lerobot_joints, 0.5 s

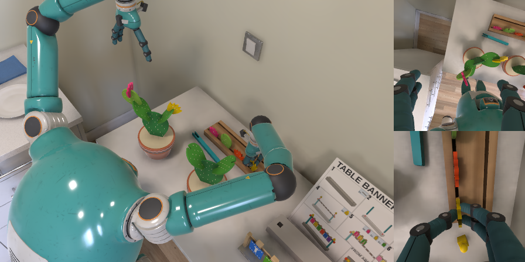R joints 119 69 -107 93 103 -65 56, 563 -263 71, 8 -1 -100, 98 -19 8, 1, tips 0 -10 145, 12 8 147, -12 9 146. L joints 156 70 -89 84 -50 115 -35, 420 198 459, 0 0 -100, 0 -100 0, 126, tips 0 75 145, 12 -74 147, -12 -74 147. Torso joints 418. Base. Camera -172 -526 1137, 51 38 -77, 63 -77 4
{"right_j1.pos": 119.2, "right_j2.pos": 69.0, "right_j3.pos": -107.0, "right_j4.pos": 92.9, "right_j5.pos": 102.5, "right_j6.pos": -65.0, "right_j7.pos": 55.5, "right_grip.pos": 1, "right_thumb_x.pos": 0.0, "right_thumb_y.pos": -9.6, "right_thumb_z.pos": 145.2, "right_index_x.pos": 11.5, "right_index_y.pos": 7.9, "right_index_z.pos": 146.7, "right_middle_x.pos": -11.5, "right_middle_y.pos": 8.6, "right_middle_z.pos": 146.4, "left_j1.pos": 155.7, "left_j2.pos": 69.6, "left_j3.pos": -88.6, "left_j4.pos": 84.3, "left_j5.pos": -50.2, "left_j6.pos": 115.1, "left_j7.pos": -35.3, "left_grip.pos": 100, "left_thumb_x.pos": 0.0, "left_thumb_y.pos": 75.1, "left_thumb_z.pos": 145.4, "left_index_x.pos": 11.5, "left_index_y.pos": -74.0, "left_index_z.pos": 146.6, "left_middle_x.pos": -11.5, "left_middle_y.pos": -74.0, "left_middle_z.pos": 146.6, "t1.pos": 418.4, "forward.pos": 0.0, "left.pos": 0.0, "turn_left.pos": 0.0}

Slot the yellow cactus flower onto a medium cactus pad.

{"right_j1.pos": 130.9, "right_j2.pos": 69.3, "right_j3.pos": -104.7, "right_j4.pos": 99.2, "right_j5.pos": 104.9, "right_j6.pos": -76.3, "right_j7.pos": 59.8, "right_grip.pos": 0, "right_thumb_x.pos": 0.0, "right_thumb_y.pos": 5.9, "right_thumb_z.pos": 137.6, "right_index_x.pos": 11.5, "right_index_y.pos": -5.0, "right_index_z.pos": 140.6, "right_middle_x.pos": -11.5, "right_middle_y.pos": -1.9, "right_middle_z.pos": 142.0, "left_j1.pos": 155.7, "left_j2.pos": 69.6, "left_j3.pos": -88.6, "left_j4.pos": 84.3, "left_j5.pos": -50.2, "left_j6.pos": 115.1, "left_j7.pos": -35.3, "left_grip.pos": 100, "left_thumb_x.pos": 0.0, "left_thumb_y.pos": 75.1, "left_thumb_z.pos": 145.4, "left_index_x.pos": 11.5, "left_index_y.pos": -74.0, "left_index_z.pos": 146.6, "left_middle_x.pos": -11.5, "left_middle_y.pos": -74.0, "left_middle_z.pos": 146.6, "t1.pos": 418.5, "forward.pos": 0.0, "left.pos": 0.0, "turn_left.pos": 0.0}
